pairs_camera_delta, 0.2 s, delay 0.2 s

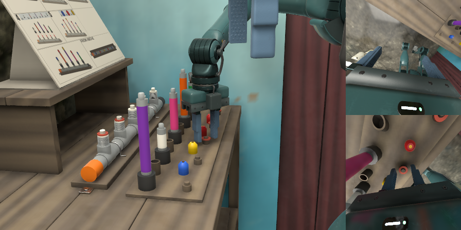R 83 50 964, 4 96 29, 87 -18 47, 38. L 79 -81 401, 4 96 29, -2 -29 96, 110. Base. Camera 365, -4 -96 -29

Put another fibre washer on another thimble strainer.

R: position x=+0 y=+0 z=+0 rotation rx=-0.1 ry=+0.1 rz=-0.4 grip=-17 | L: position x=+0 y=+0 z=+0 | base forward=+0 left=+0 turn_left=+0.0
